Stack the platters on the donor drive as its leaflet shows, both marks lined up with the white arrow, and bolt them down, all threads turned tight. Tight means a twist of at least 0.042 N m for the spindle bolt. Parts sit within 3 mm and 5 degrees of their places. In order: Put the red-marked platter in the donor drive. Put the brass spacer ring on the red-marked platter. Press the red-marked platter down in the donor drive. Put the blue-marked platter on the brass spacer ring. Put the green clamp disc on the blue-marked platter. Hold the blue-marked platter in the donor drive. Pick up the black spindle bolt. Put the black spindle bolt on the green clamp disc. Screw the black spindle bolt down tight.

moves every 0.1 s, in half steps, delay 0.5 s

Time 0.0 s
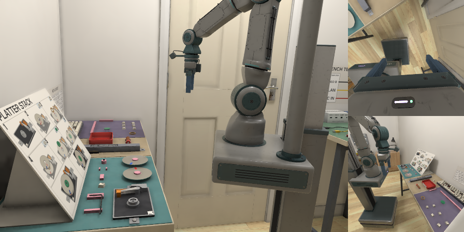C512 R521536556501600499518500598110e579438504

hold
B503500506
B512500520
B524501539
B534502556
R496500498 B539502564
B539502563
R499500498 B534502554
R500500500 B525501541
B513501520
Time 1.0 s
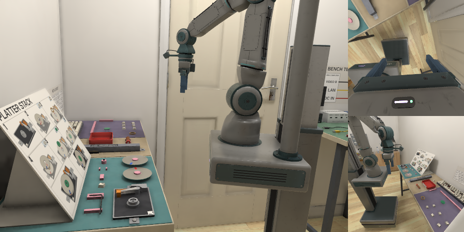C512 R508536551501600499509501600110e570438504

hold
R504500502
R501500502
hold
hold
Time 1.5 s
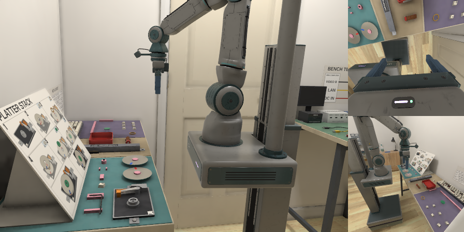C512 R484536538501600500491500600110e554438503

R498500491 B500500500
R496500478501500502500
R491500459501498502500
R491500442500496500500
R486500415500490500500
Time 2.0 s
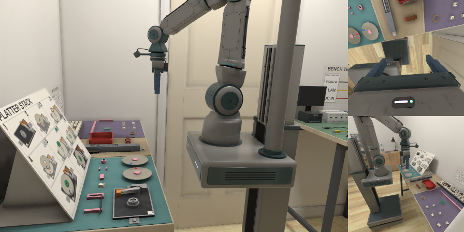C512 R485536539501600500492500600110e554438503

R481500392498484501500
R477500374498478501500
R475500368499474498500
R475500364499470498500
R475500364498468501500
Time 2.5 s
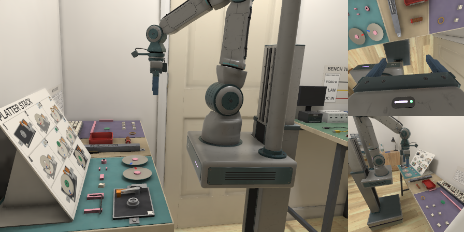C512 R482536527500600500489500599110e558439503

R476504365498466501500
R478512368497466500500
R479536380497466500500
R480564397498466501500
R484594419500466500500
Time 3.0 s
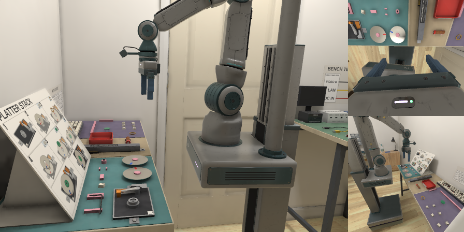C512 R476536494500600501466499594110e554438501

R489616438500466500500
R491628459498466501500
R493626475498466501500
R496608488498468501500
R498586494500470500500
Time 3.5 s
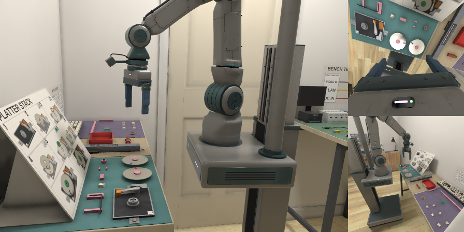C512 R470548466500600501440499580110e537438491

R499560498500474500500
R497542500498480501500
R500528500498486501500
R501518502500490500500
hold
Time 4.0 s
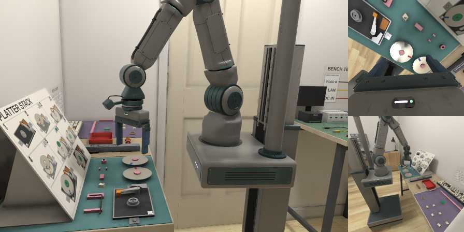C512 R469576459500600500419500559110e515445477

hold
hold
R500500500
hold
hold
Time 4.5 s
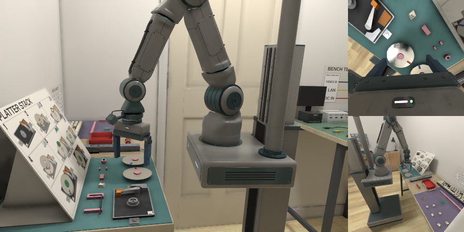C512 R469584459500600500413500549110e509448475

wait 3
R514508499
R526518498
R529532498
R520540497
R512538499
R504528499
R501518502
R500512500
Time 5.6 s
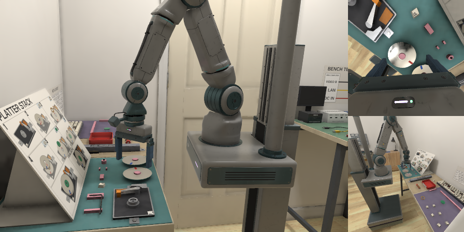C512 R472586458500600500413500549110e508449474

hold
R500502500
hold
R500500500500500500480
hold
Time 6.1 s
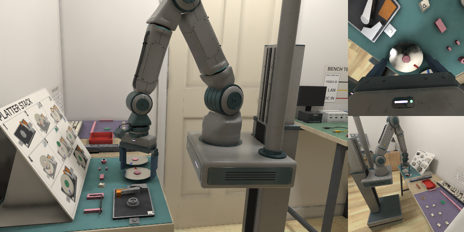C512 R474593458500600500413500549110e503453471

hold
hold
hold
hold
R501490502
R500480500500502500500
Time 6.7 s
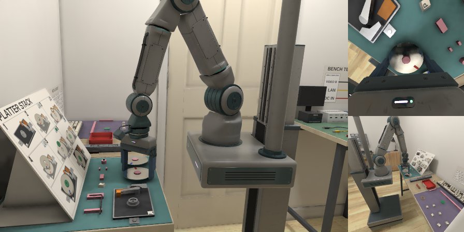C512 R474594458500600500413500549094e502453471

R500472497498508501500e528484504
R500472493500518500500
R501476482500536500500
R500480467500554500500
R498484451499576498500
R500490440499592498500
R499496433499600498500
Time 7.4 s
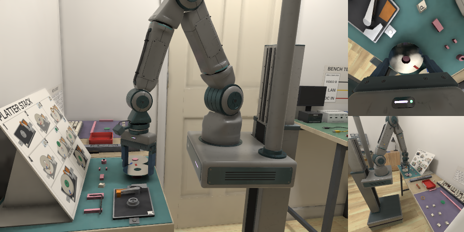C512 R474589458500600500416500554094e507450471

R501498432500600500500
R501498439500602500500
R500498447498602501500
R500500457497602500500
R500500467497602500500
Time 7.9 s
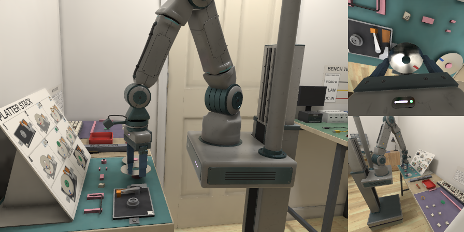C512 R474586445500600500469500595094e514450461

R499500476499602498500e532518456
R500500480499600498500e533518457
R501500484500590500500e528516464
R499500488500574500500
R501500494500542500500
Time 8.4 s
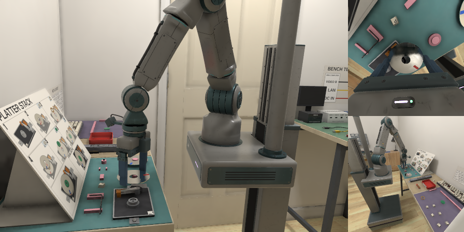C512 R474586432500600500556500583094e521454448

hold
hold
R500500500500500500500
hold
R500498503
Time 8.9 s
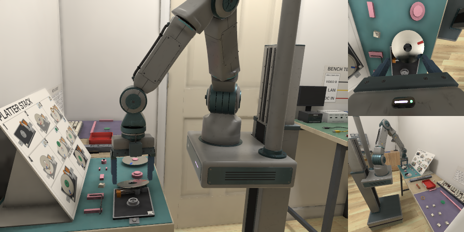C512 R474586429500600500596500527090e527458440

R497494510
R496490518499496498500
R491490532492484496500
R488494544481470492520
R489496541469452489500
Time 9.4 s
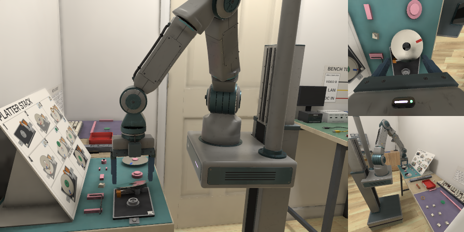C512 R474586429500600500597500526090e527458440

R493498530463440488500
R496498518462444493500
R499500508469456496500
R500500503482474499500
hold
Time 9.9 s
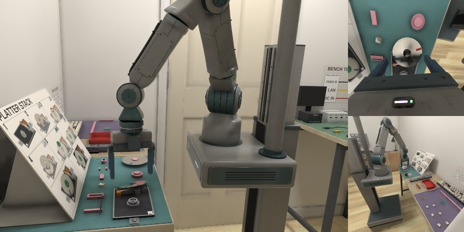C512 R472584436506599488589500545110e518453452

hold
hold
hold
hold
hold
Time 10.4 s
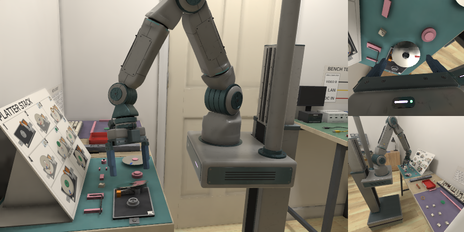C512 R471584439516594470571510570110e507453463

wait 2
R506510491499500498494
R511522482
R510530483
R504530489e484518479
R502524496
R502518499499500498500
R501512502
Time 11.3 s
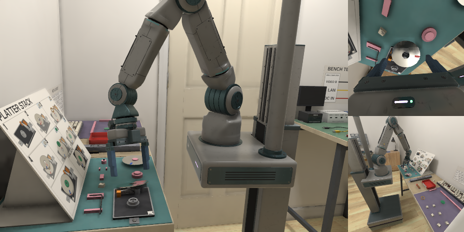C512 R472585437517594470571510570104e506454462

R498508501
R500504500
R500502500
hold
R498500501502500499486
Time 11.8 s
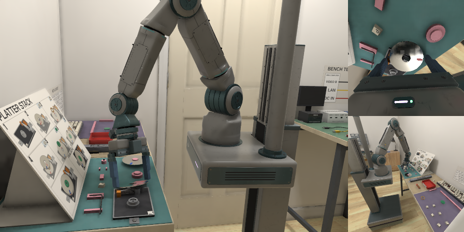C512 R474592435518594470571509570104e502458459

hold
hold
hold
hold
hold
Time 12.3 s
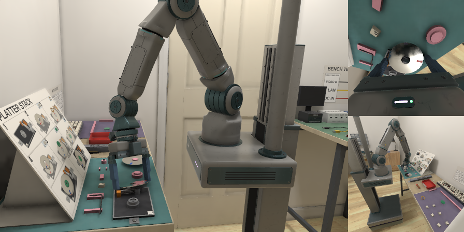C512 R473592435518594470571509570104e501458458

R500490500
R500478500
R502466499503506500500
R502460496508518497500
R503466478515536496500
R508478454522554493500
R513490425526566495500
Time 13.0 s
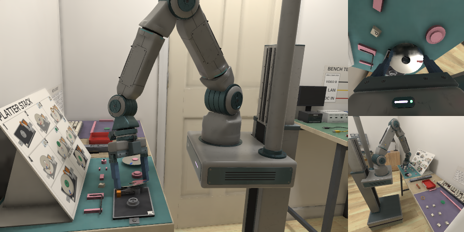C512 R473590436518594470571508570093e503457459

R517498407528572497500
R516508412527574499500
R514518432526574501500e566540412
R507524460522574503500e561544421
R502524479519570506500
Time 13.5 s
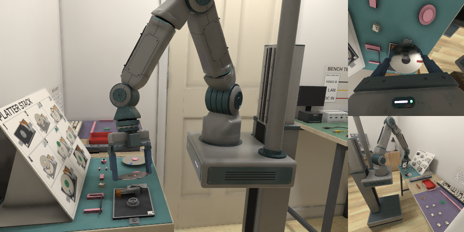C512 R474584427513597479591497541093e515454452

R500520493513554508500
R499516498509534506500
R498508501504516502500
R498502501501506502500
hold
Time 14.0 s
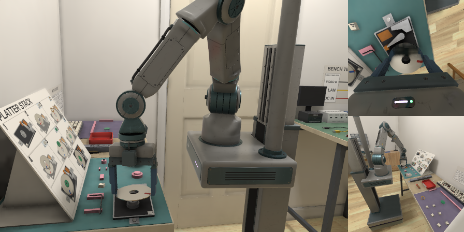C512 R477588412504600496597496477093e531464432

R501500502
hold
R500500500
hold
hold
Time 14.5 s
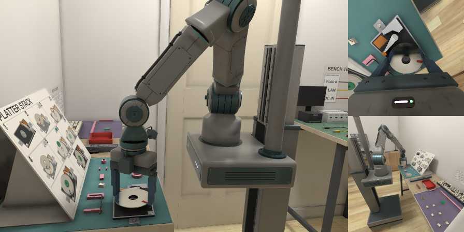C512 R477590412500600500592500461093e535467428

hold
R500502500
hold
R499504498
R499504498
R500506500
R501508502
R501510502
R500510500
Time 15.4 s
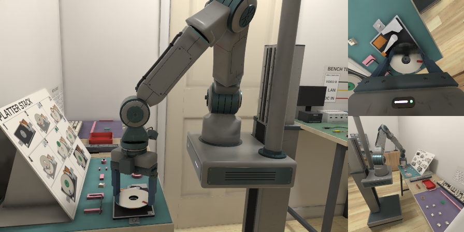C512 R477590412500600500592500462093e534467428

R500508500
R500506500
R500504500
hold
hold
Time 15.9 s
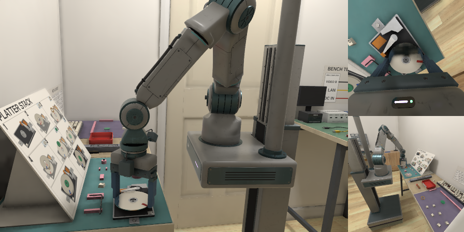C512 R476592412500600500592500462093e533468427

R500500500500500500510
hold
R500498500
R500496500
R500488500
R500478503
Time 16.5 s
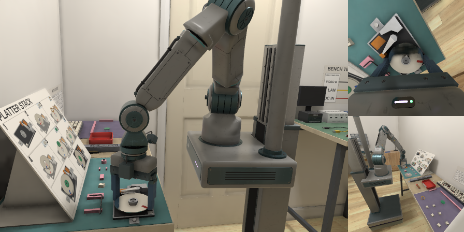C512 R476593412500600500592500462093e533468427

R499462506500498500500
R498450511502496499460
R495450539500494500460
R488460574500492500471
R482474612500488500500
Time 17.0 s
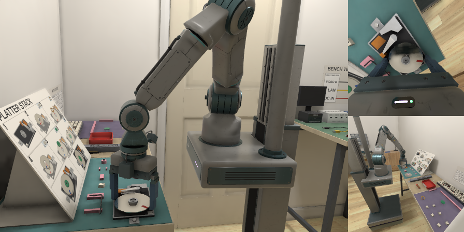C512 R476592412500600500592500462103e534467428

R480486633502482499500
R479494644500478500500
R477498645500476500500
R477500645503472500500e453478561
R479500644503470500500e453482561
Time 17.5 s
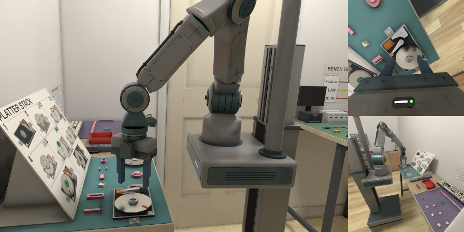C512 R475581422500600500594500466060e534458439

R481500644503470500500e451486565
R480500646500472500500e449490569
R480502646500470500500
R477500645502470499500
R478500647503470500500
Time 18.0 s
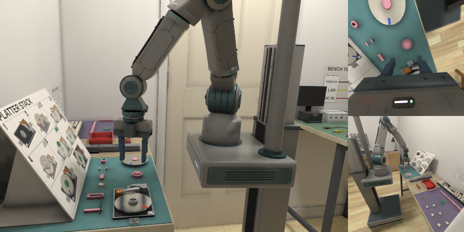C512 R470580459500600500599500488060e521450456

R479500644503470500500
R480500646502470499500
R480500646500470500500
R480502646500470500500
R481500644501470502500
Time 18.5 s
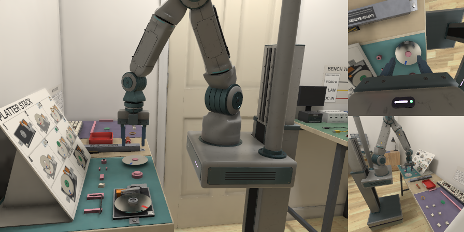C512 R466580496501600500599499514060e508449475

R480500643502470499500
R480500643502472499500
R479502644500472500500e459538579
R481506640501472502500
R483512620501476502500
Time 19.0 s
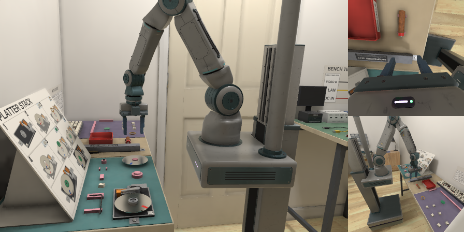C512 R461580533501600499592500540060e496453495

R487518595501480502500
R491522564501484502500
R495524539500486500500
R498520517500490500500
R498518504
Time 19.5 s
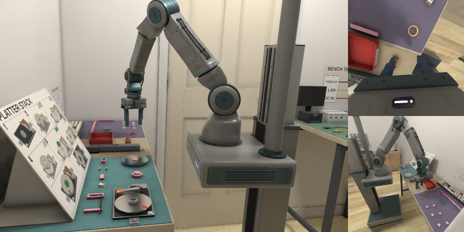C512 R456581569501600500579499561060e487462515

R500508500501498502500
R500504500
hold
hold
hold
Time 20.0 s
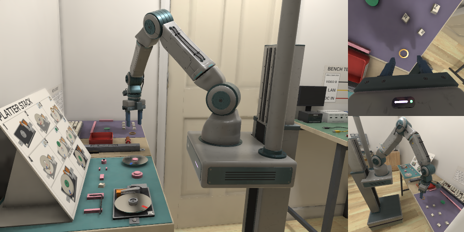C512 R455586581501600499571500571060e484468524

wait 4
R495512496502500499483
R490526493
R491534492
R495530496
R499524498
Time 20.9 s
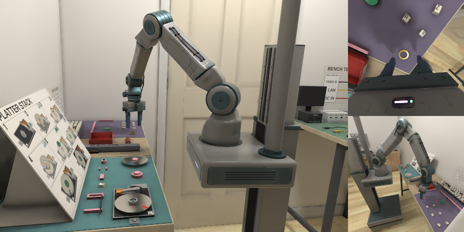C512 R455587581500600500570500571060e484468524

R499518498
R500510500
R501506502
R500504500
hold
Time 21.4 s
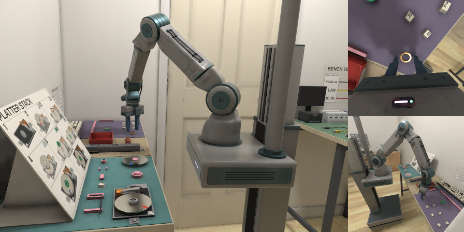C512 R453594580501600500570499571043e481472525

hold
R500500500500500500484
hold
hold
hold
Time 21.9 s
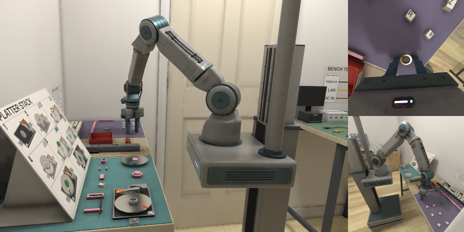C512 R453596580501600500570499571043e480473526

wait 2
R500490500
R502476499
R502458493500498500500
R502444483500494500500
R507440450500488500500
R512444416500480500500
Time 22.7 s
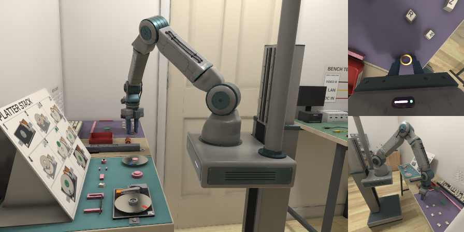C512 R453595580501600500570499571032e480473526

R518460384499470498500
R521478369499462498500
R522494360499454498500e545456433
R520498357500446500500e544462439
R520500357500440500500e545468446
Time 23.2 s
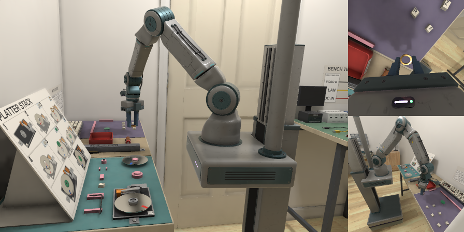C512 R454583571500600501564499577032e488462517

R521500359499438498500e544472452
R523500358497438500500e542476453
R521500356497438500500e539480455
R521500356500436500500
R520500357500436500500
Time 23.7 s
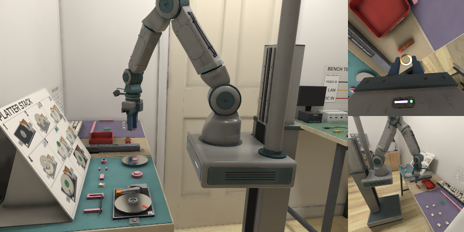C512 R459580535500600501526499596032e500451501

R521500356499436498500
R523500358499436498500
R523498358498438501500
R523498358498438501500
R521500356497436500500
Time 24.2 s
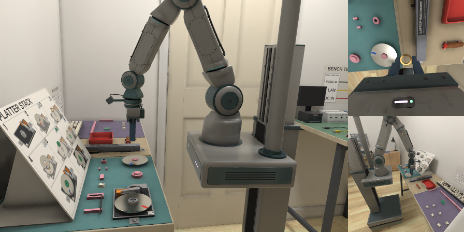C512 R464580499500600501470499595032e509446488

R521502356499436498500
R523500358500438500500
R523500358500438500500
R523504358498438501500
R522510363497440500500e490526437
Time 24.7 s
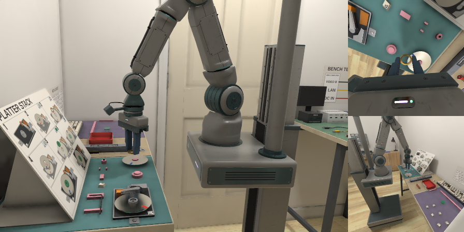C512 R469580462500600501423500564032e513446477

R520518384497448500500e487530440
R514526409500456500500e481532449
R508530444500464500500e479528463
R504530469500472500500e481522474
R503524488498482501500
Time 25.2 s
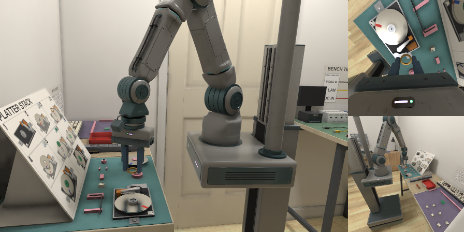C512 R474581426500600500401500514032e512451462

R499518496498488501500
R500510500
hold
hold
hold
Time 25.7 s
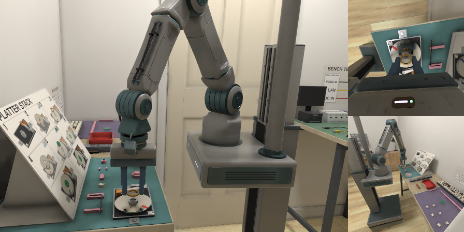C512 R476588412500600501401500484032e507457453

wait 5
R500502500
R500504500
R500506500
R500506500
R500506500
R500506500
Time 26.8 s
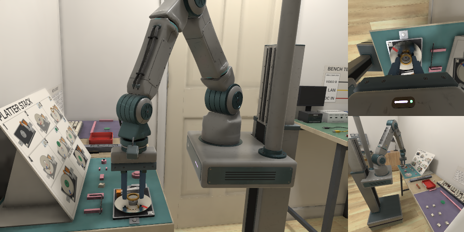C512 R476589412500600500402500482032e506458453

R500506500
R500506500
R500508500
R500508500
hold
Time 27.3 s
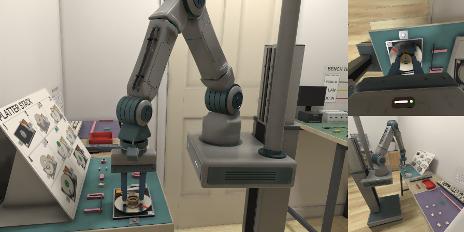C512 R476590412500600500402500482032e506459452

hold
R501500502500500500510
hold
R500498500
R500496500
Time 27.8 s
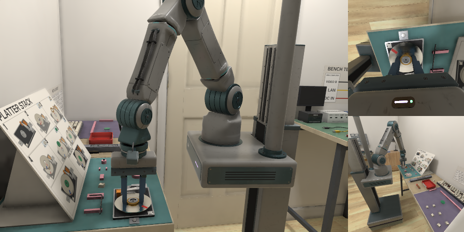C512 R476592412500600500402500482032e505460451

R500488500
R500478503500502500500
R498466514500506500500
R496458531500510500540
R490460570500522500540
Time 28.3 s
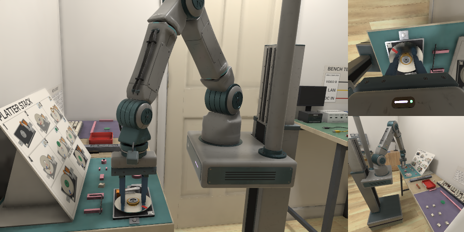C512 R476592412500600500402500482042e505460451

R485470606500534500540
R483484633500546497529
R482492642500554497500
R483498646502556499500
R481498647500558500500
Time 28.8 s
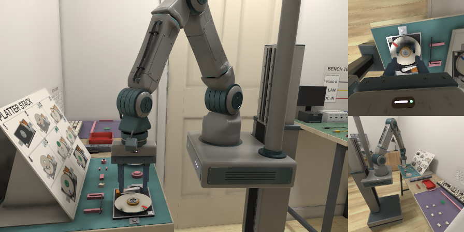C512 R476584419499600500401499490081e509454459

R481500647500558500500
R481502644502558499500
R485508626502556499500
R487510602502556499500
R490514573503552500500
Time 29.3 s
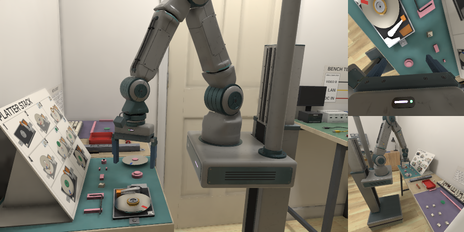C512 R472581454500600500407500536110e512447476

R492516546503546500500
R497518522502532499500
R498514511500520500500
R500508503
hold
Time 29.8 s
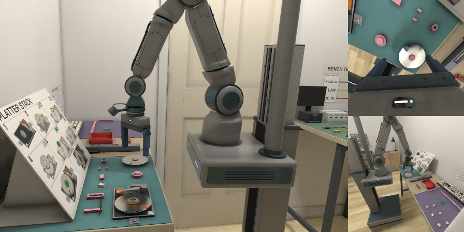C512 R469583484501600500435501576110e509446486

hold
hold
hold
hold
hold
